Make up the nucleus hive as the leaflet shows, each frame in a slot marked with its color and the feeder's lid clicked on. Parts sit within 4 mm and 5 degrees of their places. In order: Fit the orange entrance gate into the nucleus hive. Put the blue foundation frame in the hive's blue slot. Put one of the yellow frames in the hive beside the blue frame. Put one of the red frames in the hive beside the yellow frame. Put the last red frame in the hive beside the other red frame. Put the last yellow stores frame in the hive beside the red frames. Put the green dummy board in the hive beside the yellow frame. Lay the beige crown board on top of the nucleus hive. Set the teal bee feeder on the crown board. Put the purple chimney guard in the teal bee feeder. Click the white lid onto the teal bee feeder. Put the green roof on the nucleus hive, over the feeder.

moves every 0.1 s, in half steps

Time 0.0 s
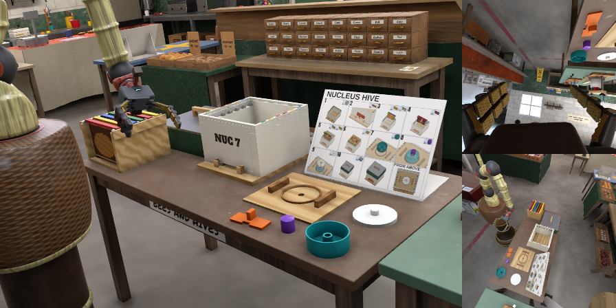C520 R436593562542544421583517553132e384461605

R497496499
B501496500
B505485500
B509471500
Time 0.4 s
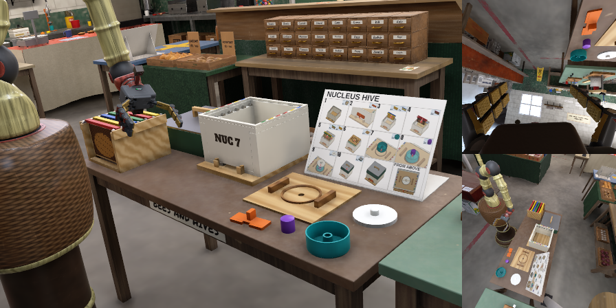C520 R439593561542544421583517553132e387461604

B513458500
B516449501
B518444501
B518445500
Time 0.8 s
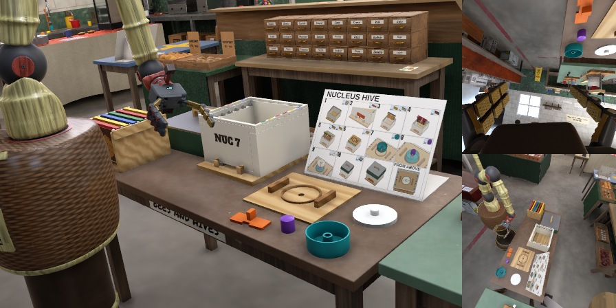C520 R463594555542544421583517553132e408461599

R493496500 B517450500
B514458500
B509470500
B504485500
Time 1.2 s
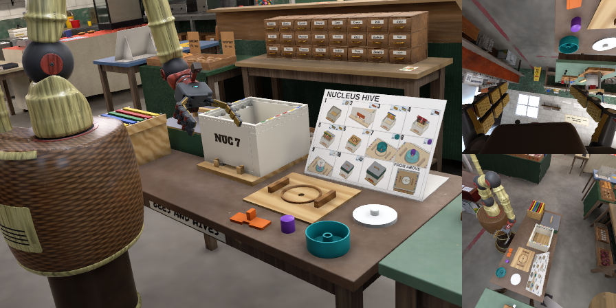C520 R480594550542544421583517553132e426460594

hold
hold
hold
hold
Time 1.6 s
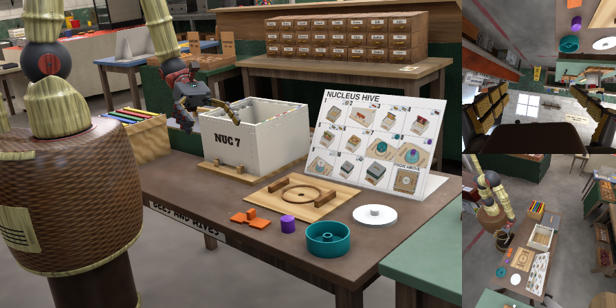C520 R478593551542544421583517553132e427461594

hold
hold
hold
hold
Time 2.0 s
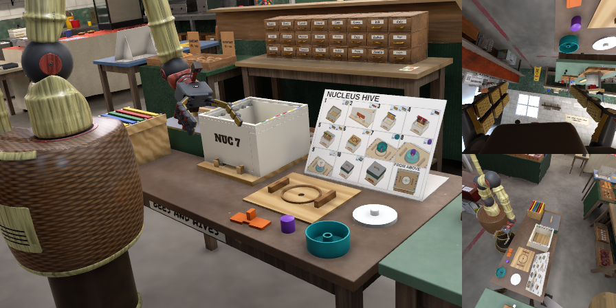C520 R479593550542544421583517553132e427461594

R499506503502506499460
R505518504505512497460
R509532507507522496460
R511542510511528496500
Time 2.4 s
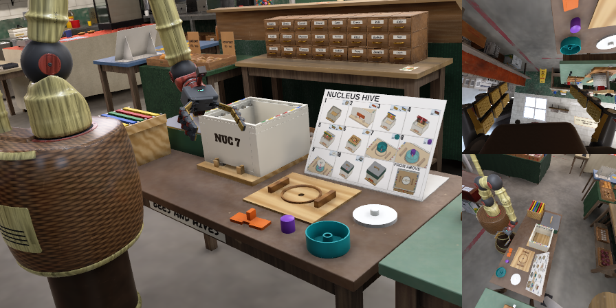C520 R481599552533546418589513543132e431464596

R514548512513532495500
R514550512513534495460
R512552512513534495460
R513552513515532494460
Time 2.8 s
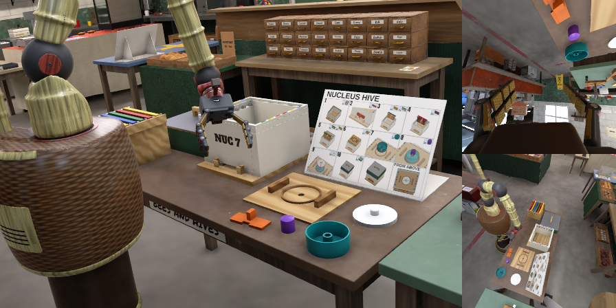C520 R484611555514553416598507520103e442473598

R513552513515532494460
R513550513515534494460
R514552512513534495460
R514552512513534495460
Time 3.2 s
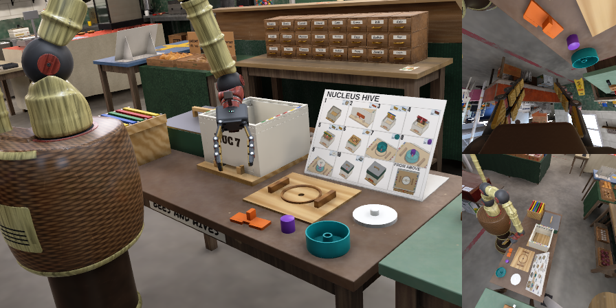C520 R487621557497559420600502498071e451482598

R513552513515534494463
R514550515515534494500
R513552513515534494500
R515552514515534494500
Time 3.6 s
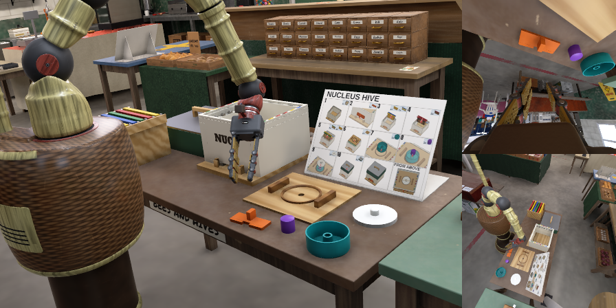C520 R491635561478568430595499469034e459492595

R515552514512534493500
R514550515512532493500
R512546512513530495500
R511538510513526495500
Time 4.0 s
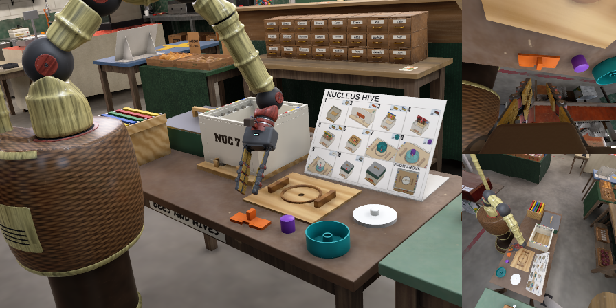C520 R495646564466575443585499447034e466501591

R508530509509522495500
R505522509507516496500
R503516505505512497500
R501510502505508497500
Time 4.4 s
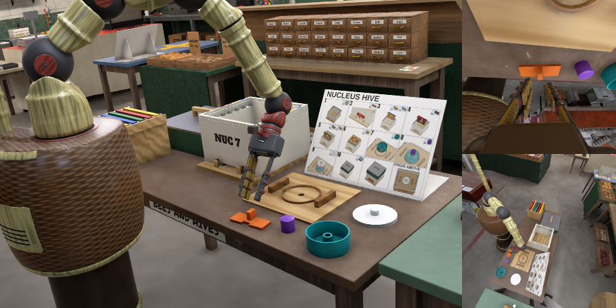C520 R496651565461578451578500438034e469506588

R501506502503506498500
R501502502502504499500
R498500501
hold
R497498499
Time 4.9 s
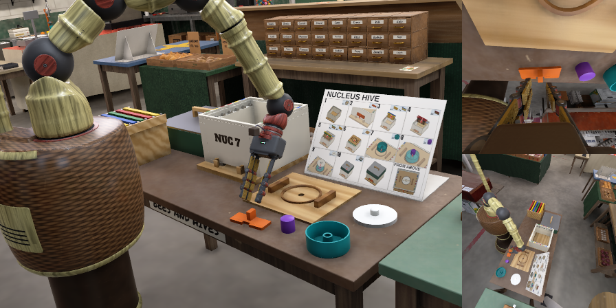C520 R497652566460579453577500436034e470507587

hold
hold
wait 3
R495492499
hold
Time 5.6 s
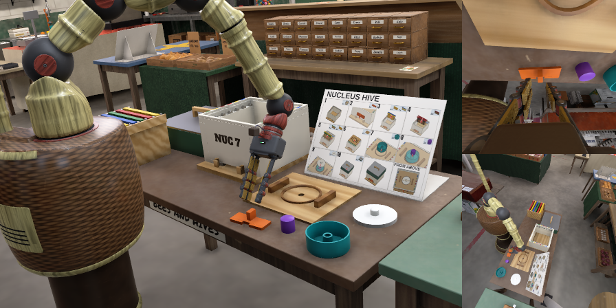C520 R496652565460579453577500436034e470507587

hold
hold
hold
R497508495
R497520490
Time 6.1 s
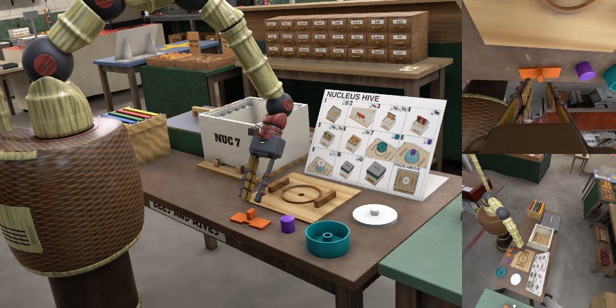C520 R496653565461579453577500436034e470507587

R493526488
R491524489499500498500
R492520491
R491514493500500500473
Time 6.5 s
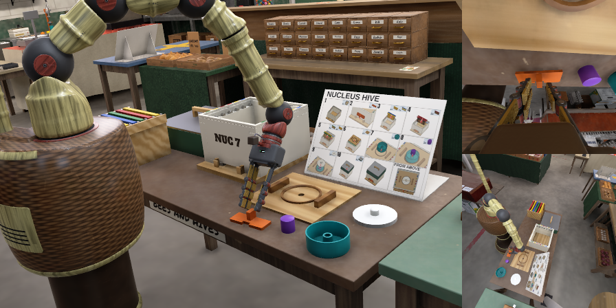C520 R495659563461579452577499436034e471512586

R494510494
R495506496
hold
hold
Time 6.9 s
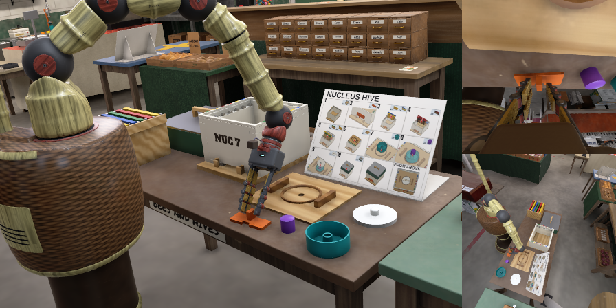C520 R495661562460579452577500436033e472513585

hold
hold
hold
hold
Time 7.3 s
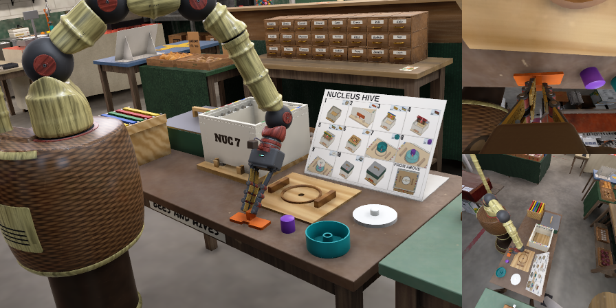C520 R495661562460579452577500436014e472513585

hold
hold
R497478499
R496462505501500497500
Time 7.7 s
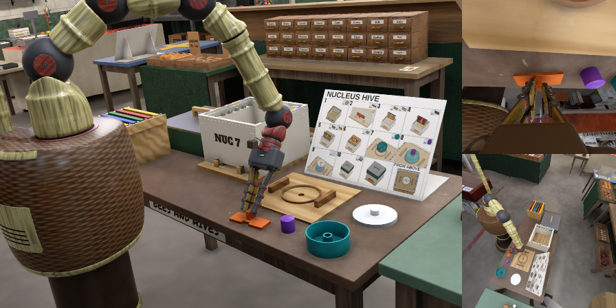C520 R494659562460578452577500436013e471512585

R492454521510500489500
R483458538518502483500
R481466551523502477500
R479478554524502474500
